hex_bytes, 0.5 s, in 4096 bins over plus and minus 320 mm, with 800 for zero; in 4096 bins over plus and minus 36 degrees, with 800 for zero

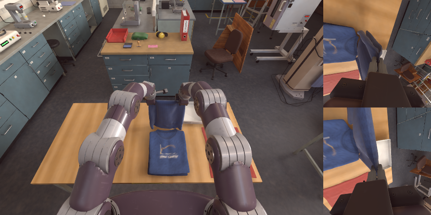R 124 696 670, -4 89 45, -2 -45 89, 8. L -58 692 670, 5 89 46, -3 -46 89, 7. Base. Head 0 48. Camera 1855, 0 75 67, 100 0 0

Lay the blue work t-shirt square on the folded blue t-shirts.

80163F7B580082A81FF297F66417B77F476E7E9F26800800800800800
